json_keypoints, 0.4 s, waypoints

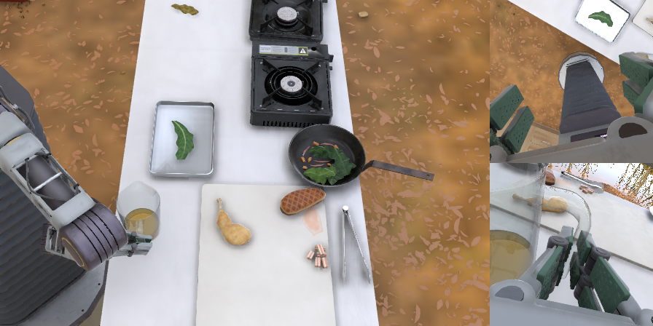R 207 -502 116, 74 -55 -38, -59 -80 1, 9. L 508 -22 701, 0 0 -100, 0 -100 0, 112. Camera -183 -1194 1598, 43 38 -82, 71 -71 4
{"right": {"points": [118.1, -435.6, 161.3, 215.7, -490.5, 115.8, 198.5, -513.8, 116.2]}, "left": {"points": [508.2, -22.1, 820.8, 507.9, -87.8, 700.6, 507.8, 44.2, 700.9]}}

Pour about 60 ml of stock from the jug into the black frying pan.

{"right": {"points": [199.6, -461.8, 209.3, 290.7, -526.9, 165.1, 277.6, -542.0, 164.8]}, "left": {"points": [508.3, -21.3, 820.7, 508.2, -87.2, 700.6, 508.1, 44.8, 700.7]}}
